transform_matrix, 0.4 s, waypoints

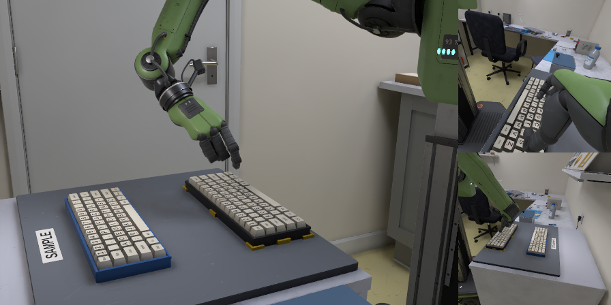R 362 -303 96, -39 18 -90, 28 96 7, 39, tips 14 10 115, 15 84 117, 6 43 74, -10 40 66. Base. Camera 952 343 364, -65 -71 -28, -74 67 1
matrix: -0.875 0.285 -0.392 0.362 0.229 0.956 0.184 -0.303 0.427 0.071 -0.902 0.096; gripper: 0.039; thumb: 0.014 0.010 0.115; index: 0.015 0.084 0.117; middle: 0.006 0.043 0.074; ring: -0.010 0.040 0.066
base: 0.000 0.000 0.000

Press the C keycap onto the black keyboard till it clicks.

matrix: -0.859 0.212 -0.465 0.343 0.059 0.945 0.321 -0.297 0.508 0.249 -0.825 0.165; gripper: 0.040; middle: 0.006 0.043 0.073; ring: -0.010 0.040 0.065
